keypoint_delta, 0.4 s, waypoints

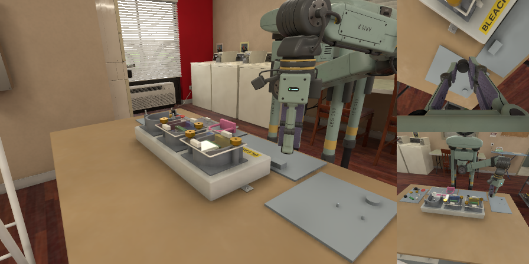R 190 194 451, 0 100 -1, 42 1 91, 24. Base. Camera 309, -1 34 94, 100 3 0

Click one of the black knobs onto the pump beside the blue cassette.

R438463592515501507486500499
